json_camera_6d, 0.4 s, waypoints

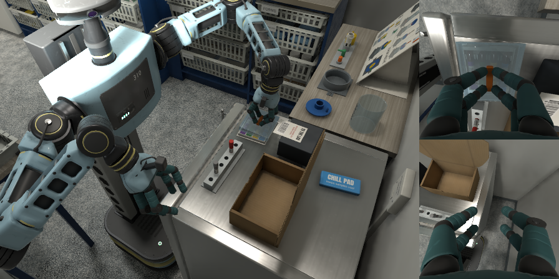R -85 133 690, 59 64 50, -29 74 -60, 39, tips 19 -27 131, 19 28 132, -19 28 132, -19 -28 132. L 181 -75 1100, -9 67 74, 89 39 -24, 6, tips 18 12 130, 19 -10 130, -19 -11 131, -19 11 130. Base. Camera 855, -5 -64 -76
{"right": {"position": [-0.085, 0.133, 0.690], "rotation": [0.753, -0.210, -0.624, -0.294, 0.740, -0.605], "gripper": 0.039, "thumb": [0.019, -0.027, 0.131], "index": [0.019, 0.028, 0.132], "middle": [-0.019, 0.028, 0.132], "ring": [-0.019, -0.028, 0.132]}, "left": {"position": [0.181, -0.075, 1.100], "rotation": [0.448, -0.638, 0.626, 0.890, 0.386, -0.243], "gripper": 0.006, "thumb": [0.018, 0.012, 0.130], "index": [0.019, -0.010, 0.130], "middle": [-0.019, -0.011, 0.131], "ring": [-0.019, 0.011, 0.130]}, "base": [0.000, 0.000, 0.000]}

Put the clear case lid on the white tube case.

{"right": {"position": [-0.085, 0.133, 0.690], "rotation": [0.753, -0.209, -0.624, -0.294, 0.741, -0.604], "gripper": 0.036, "thumb": [0.019, -0.026, 0.131], "index": [0.019, 0.026, 0.131], "middle": [-0.019, 0.026, 0.131], "ring": [-0.019, -0.026, 0.131]}, "left": {"position": [0.172, -0.067, 1.102], "rotation": [0.448, -0.674, 0.587, 0.892, 0.378, -0.246], "gripper": 0.000, "thumb": [0.019, -0.001, 0.124], "index": [0.019, 0.013, 0.117], "middle": [-0.019, 0.011, 0.120], "ring": [-0.019, -0.013, 0.117]}, "base": [0.000, 0.000, 0.001]}
